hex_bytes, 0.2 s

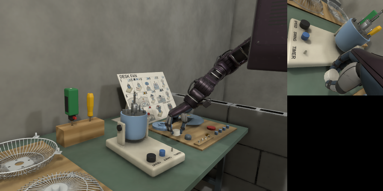R 140 283 728, 1 100 0, -100 1 0, 22, tips 12 21 104, 20 55 106, 5 56 105, -8 36 47, -19 35 42. Base. Camera 363, 1 20 98, 100 -4 0

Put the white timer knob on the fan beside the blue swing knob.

9EF8B47E480280068EEB4800800800800800800800800800800800800800800800800800800
